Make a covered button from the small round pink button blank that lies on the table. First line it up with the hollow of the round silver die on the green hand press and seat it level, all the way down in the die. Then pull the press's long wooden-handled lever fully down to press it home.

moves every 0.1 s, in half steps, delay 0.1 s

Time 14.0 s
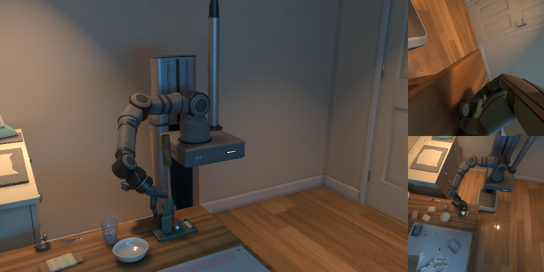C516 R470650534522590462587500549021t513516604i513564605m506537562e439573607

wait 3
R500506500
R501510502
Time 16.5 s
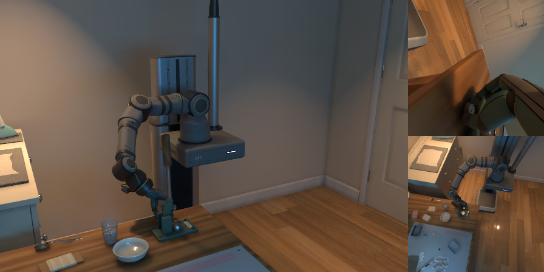C516 R470653535522590462587500549008t513525604i514555605m506537555e439575607

R502468499
R505458497500510500500
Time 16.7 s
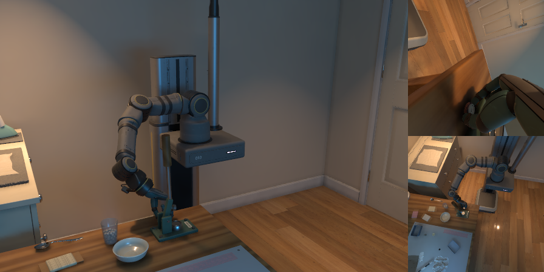C516 R470651534522590462587500549008t513525604i514555605m506537554e439574608

R510460497500520500500
R516470496500532500500
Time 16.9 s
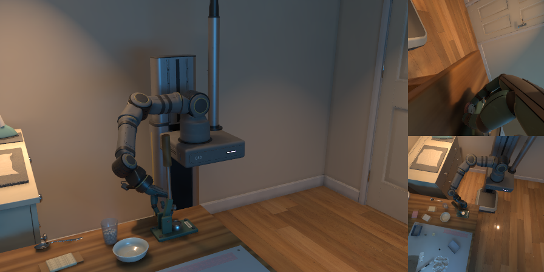C516 R470648534521590461588500547008t513525604i514555605m506537553e438571609

R520480495500540500500
R522490495499546498500
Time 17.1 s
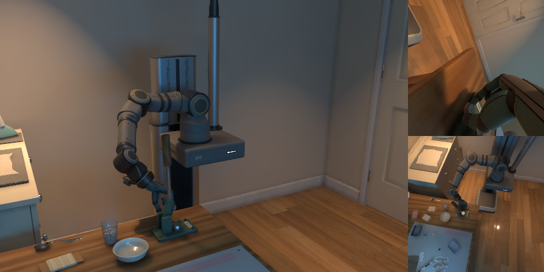C516 R471646534517590459592500539008t513525604i514555605m506537553e437568612

R523494493499548498500
R523494493499548498500
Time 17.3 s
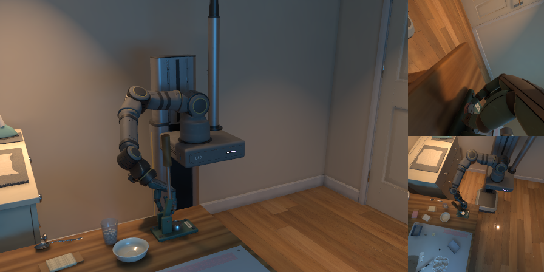C516 R473645533512590457597500526008t513525604i514555605m506537553e436566614

R523494493500548500500
R523494493500548500500
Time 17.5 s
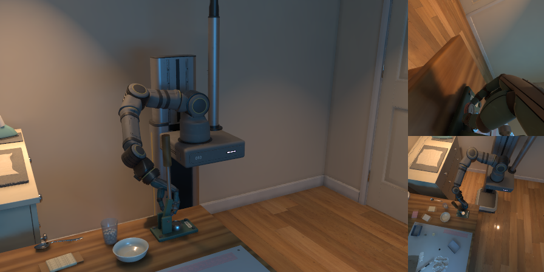C516 R474644533506590456599500512008t513525604i514555605m506537553e435563616

R524494494500548500500
R525494492500548500500
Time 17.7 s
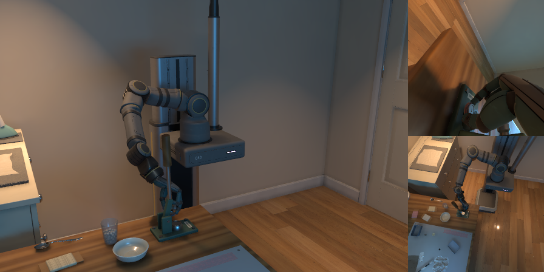C516 R476644532500590456600500499008t513525604i514555605m506537553e436560616

R525494492498548501500
R525494492500548500500
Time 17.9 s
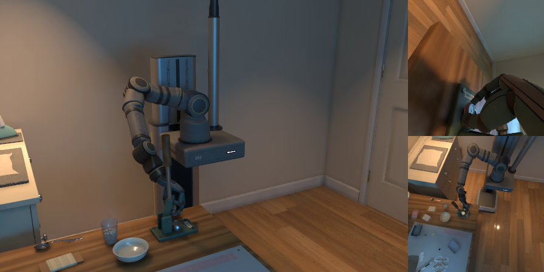C516 R478643532493590456599500485008t513525604i514555605m506537553e437556616

R525494492500548500500
R522494491500548500500
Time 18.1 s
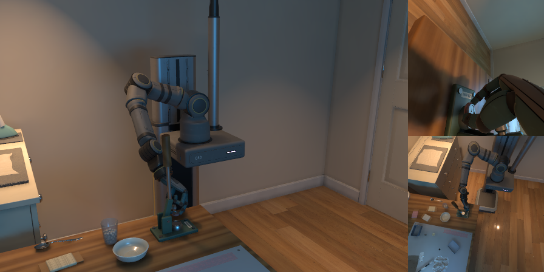C516 R479643531487590458596500471008t513525604i514555605m506537553e440552615

R522494491498548501500
R522494491498548501500
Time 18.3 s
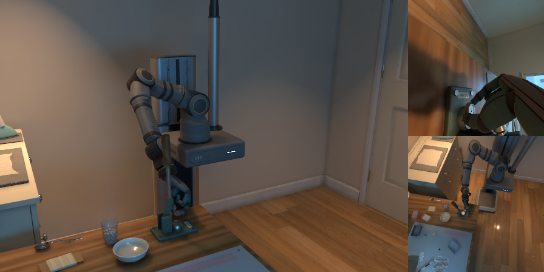C516 R481643530482590460591500459008t513525604i514555605m506537553e444548613

R522494491500548500500
R522494491500548500500e574454465
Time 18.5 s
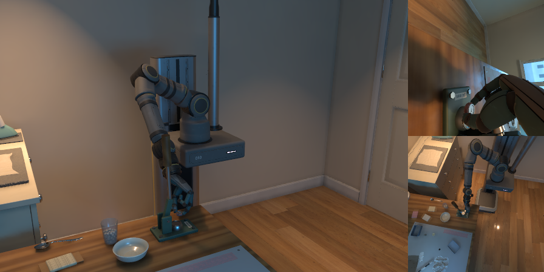C516 R483642530476590462584500446008t513525604i514555605m506537553e450543610

R521494489500548500500e577460466
R521494489500548500500e574468469
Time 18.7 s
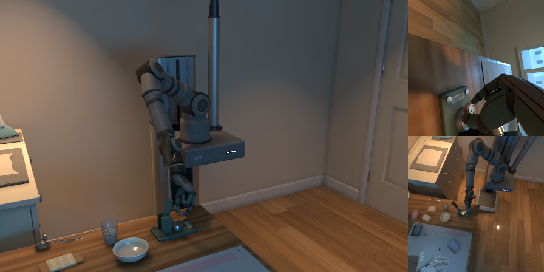C516 R484642529472590466576500435008t513525604i514555605m506537553e456540607

R521494489498548501500t503511497i501489497m500501499e567476473
R521494492498542501500e552484478
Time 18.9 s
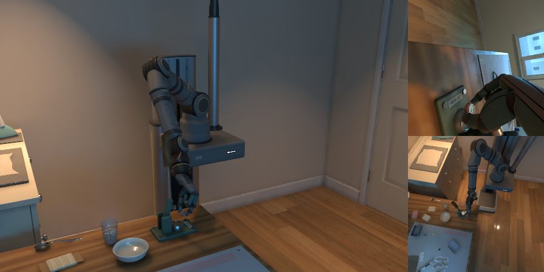C516 R486641528468590470567499426008t513525604i514555605m506537553e461538605

R517496494501536502500e536494482
R512496496501528502500e522498486
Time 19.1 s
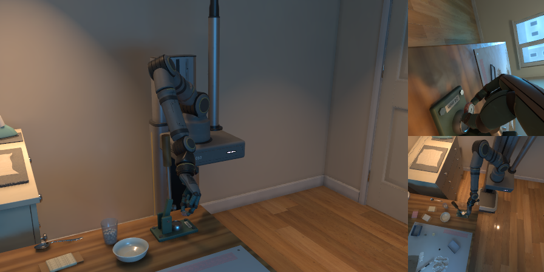C516 R488641528464589474557499418009t514525604i514555605m506538553e465537603

R507498496501522502500e513502491
R505498497t500511497
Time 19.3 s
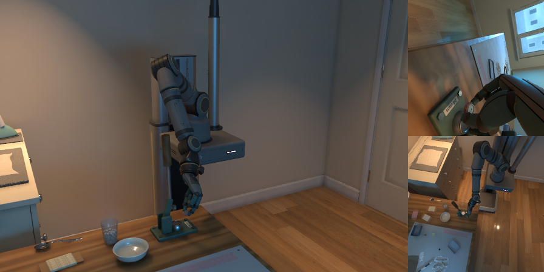C516 R488641528462589477550500414009t515525604i514555605m506538552e466537602

R504500498500506500500
hold
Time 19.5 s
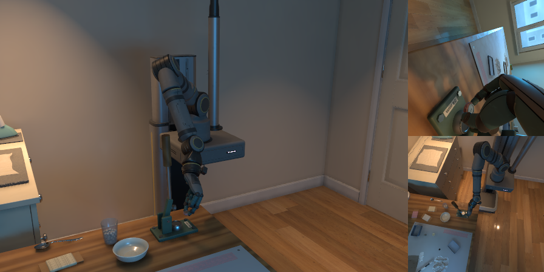C516 R489641527460589479547500412009t515525604i513555605m506538552e467537602

hold
hold
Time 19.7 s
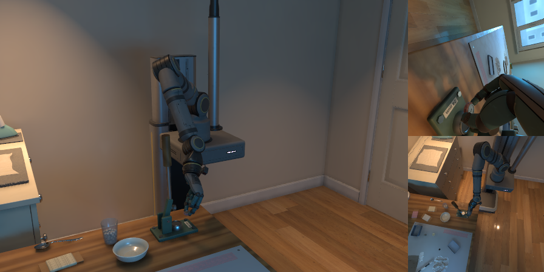C516 R489641527461589479547500412009t514525604i513555605m506538552e467537602

R486502489e485508501
R469506480e472520498
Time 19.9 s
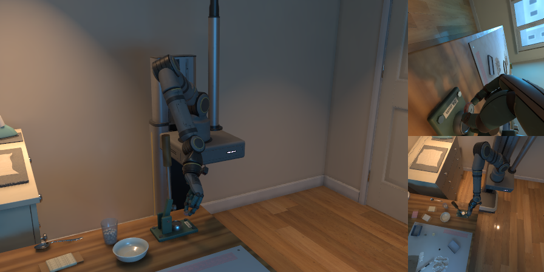C516 R489641527461589479547500412009t514525604i513555605m506538552e466537602

R456510471502500499500e462528499
R453512470e459532498
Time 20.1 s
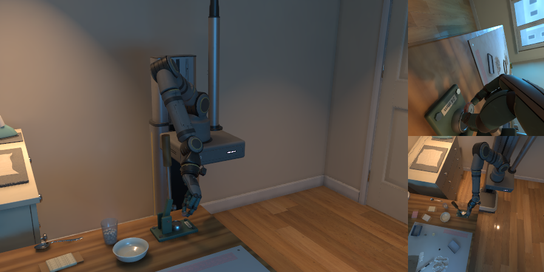C516 R485642525461589479547500412009t514525604i513555605m506538552e463539602

R463514476e465532498
R478516484e471530497
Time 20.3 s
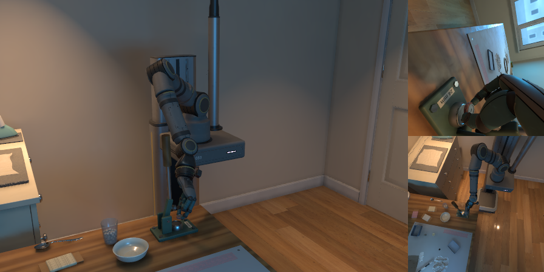C516 R482643523461590480547500412009t514525604i513555605m506538552e460542602

R490518494e476528497
R496516497e479522499
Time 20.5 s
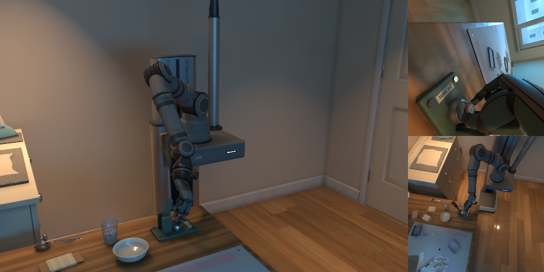C516 R480644522461590480547500412009t514525604i513555605m506538552e458544601

hold
hold
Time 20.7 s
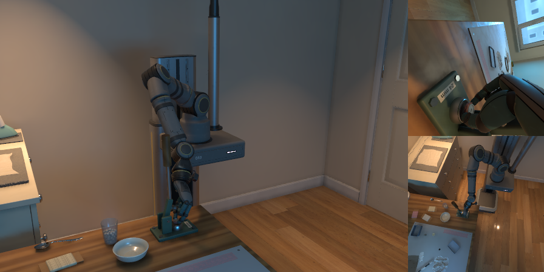C516 R480645522461590480547500412009t514525604i513555605m506538552e457546601

hold
Rt499511497
